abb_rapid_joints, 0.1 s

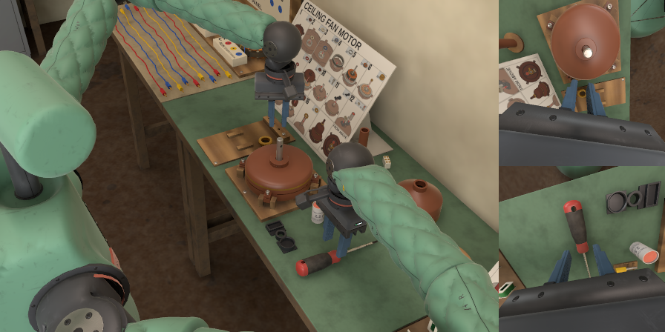R joints 108 44 -103 126 -77 83 -100, 592 -113 57, -6 0 -100, 2 100 0, 42. L joints 120 52 -108 121 109 -87 -53, 636 207 151, -1 0 -100, -88 48 1, 18. Torso joints 444. Camera 59 -757 963, 35 68 -65, 89 -46 -1
T_ROB_R: MoveAbsJ [107.7,44.2,-103.1,125.6,-77.3,82.9,-100.1], vmax, fine, tool0;
T_ROB_R: g_MoveTo 41.7;
T_ROB_L: MoveAbsJ [120.1,51.8,-107.8,120.9,108.8,-86.5,-52.8], vmax, fine, tool0;
T_ROB_L: g_MoveTo 18.2;
Set_torso [443.7];

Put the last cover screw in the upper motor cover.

T_ROB_R: MoveAbsJ [107.7,44.3,-103.1,125.6,-77.3,82.9,-100.0], vmax, fine, tool0;
T_ROB_L: MoveAbsJ [118.4,54.0,-110.0,118.1,105.8,-85.7,-53.3], vmax, fine, tool0;
